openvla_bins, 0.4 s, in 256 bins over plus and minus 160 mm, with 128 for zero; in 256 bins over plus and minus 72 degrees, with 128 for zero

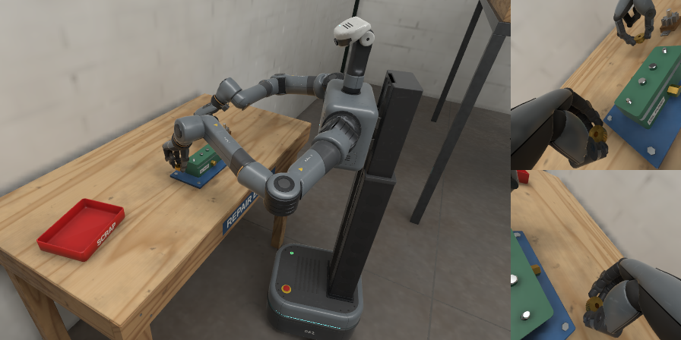R -218 -158 1402, -6 83 56, -100 -8 1, 22, tips 17 27 123, 25 64 124, 6 67 124, -13 41 58. L -268 -16 1176, -6 83 56, 66 45 -60, 23, tips 16 -26 123, 25 -66 125, 6 -66 124, -13 -41 58. Camera 1634, 7 -83 -56

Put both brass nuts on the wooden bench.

104 140 175 128 128 128 18 128 128 128 128 128 128 128 128 128 128 129 127 111 177 131 128 128 128 21 128 128 128 128 128 128 128 128 128 128 127 127
